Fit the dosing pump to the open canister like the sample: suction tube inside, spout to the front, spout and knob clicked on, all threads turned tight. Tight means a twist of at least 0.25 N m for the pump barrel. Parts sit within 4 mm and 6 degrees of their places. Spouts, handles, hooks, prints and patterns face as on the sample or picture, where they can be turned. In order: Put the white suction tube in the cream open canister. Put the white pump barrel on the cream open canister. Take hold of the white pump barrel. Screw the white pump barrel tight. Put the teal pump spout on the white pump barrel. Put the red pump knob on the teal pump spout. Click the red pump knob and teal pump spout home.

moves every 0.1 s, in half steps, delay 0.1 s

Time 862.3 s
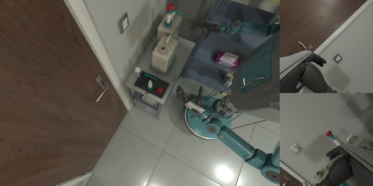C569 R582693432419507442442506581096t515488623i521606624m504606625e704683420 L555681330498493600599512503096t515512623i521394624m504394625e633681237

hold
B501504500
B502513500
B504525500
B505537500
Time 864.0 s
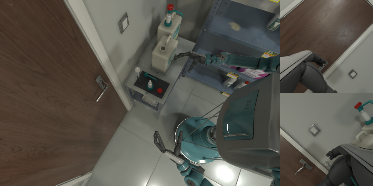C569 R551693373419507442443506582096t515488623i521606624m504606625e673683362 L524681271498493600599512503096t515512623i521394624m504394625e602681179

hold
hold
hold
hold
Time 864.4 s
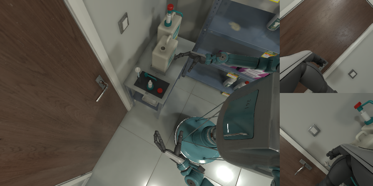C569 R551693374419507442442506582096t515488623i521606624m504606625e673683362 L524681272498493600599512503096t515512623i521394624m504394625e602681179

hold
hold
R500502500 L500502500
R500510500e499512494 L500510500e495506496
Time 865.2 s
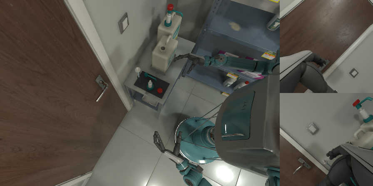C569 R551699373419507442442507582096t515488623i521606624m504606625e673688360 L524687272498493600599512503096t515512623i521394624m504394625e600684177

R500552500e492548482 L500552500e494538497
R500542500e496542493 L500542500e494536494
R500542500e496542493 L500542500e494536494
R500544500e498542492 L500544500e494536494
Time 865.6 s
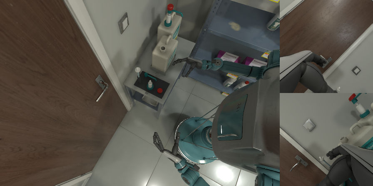C569 R551709373419507442442506582096t515488623i521606624m504606625e671699356 L524697272498493600599512503096t515512623i521394624m504394625e599692177

R500544500499500498500e498542492 L500542500e495536496
R500540500e497542495 L500538500e495536496
R500540500e498542492 L500540500e494536494
R500542500e497544490 L500542500e493536495
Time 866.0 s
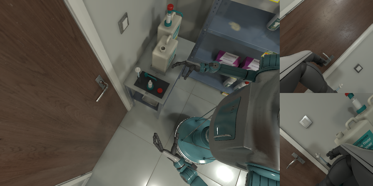C569 R551718373419508442442507581096t515488623i521606624m504606625e671708354 L524707272498493600599512503096t515512623i521394624m504394625e598700176

R500542500e496544489 L500542500e493534495
R500538500e497542490 L500538500e492532493
R500528500501500502500e501536497 L500528500e493530492
R500514500e502526499 L502516499e493520492
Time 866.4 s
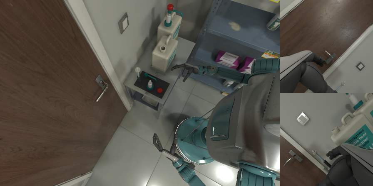C569 R551727373419508442443507582096t515488623i521606624m504606625e670717352 L524715272498493600599512503096t515512623i521394624m504394625e596707174

Le495506496
hold
hold
hold
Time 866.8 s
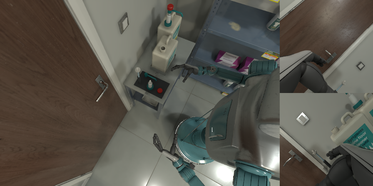C569 R551727373419507442442506582096t515488623i521606624m504606625e670720352 L524716272498493600599512503096t515512623i521394624m504394625e595710173

hold
Rm500499500
Ri498500500m500485500
Ri496500500m500453485
Ri495500500m501444465
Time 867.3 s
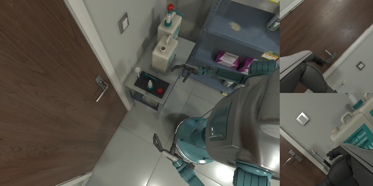C569 R551728373419507442442506582096t515488623i520606624m504598625e670720352 L524716272498493600599512503096t515512623i521394624m504394625e595710173

Rm502456453
Ri498500500m502481463
hold
hold
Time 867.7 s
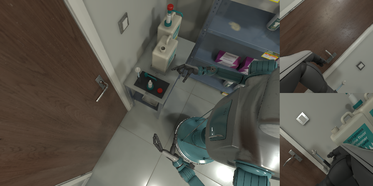C569 R551728373419507442442506582071t515488623i516604624m506544578e670720352 L524716272498493600599512503096t515512623i521394624m504394625e595710173

hold
R488496502503502496500t500505501i499494501m500500499
R471490502505504493500t500511501i499489501e487502526
R456484504507508492500t500512501i500489501e454528484
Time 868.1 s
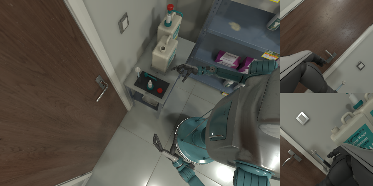C569 R549727374419510443443506582067t515490624i515602625m506544575e670720354 L524716272498493600599512503096t515512623i521394624m504394625e595710173

R444480506509510488500t500513500i500488500e427548447
R432478510512512484500t500512500i500487500e407548453
R415476516513514481500t500513500i500487500e390540479
R399474520514516480500t500514500i500487500e378530504
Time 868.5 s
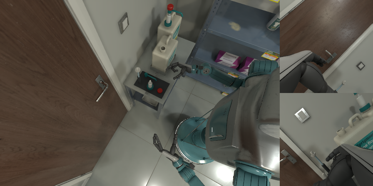C569 R537723375416521450450505586043t515506624i515585625m506544574e656727348 L524716272498493600599512503096t515512623i521394624m504394625e595710173

R393474521516518480500t500512500i500488500e376516524
R392476524516518480500t500510500i500495500e380502540
R393478526516516480500t500507500i500495500e383488552
R396480527514516480500t500502500i500497500e389476560
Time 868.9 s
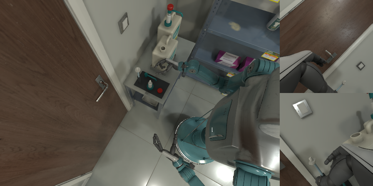C569 R514718380415537463461502592023t515520624i515574625m506544574e631731353 L524716272498493600599512503096t515512623i521394624m504394625e595710173

R406482525514516480500t500502500e401466560
R423486523514514483500t501508498i501491498m500500499e417464552
R445490517511510487500t500501500i500499500m500499500e438472528
R465494508505506493500t500507499i500493499m500500499e460484506
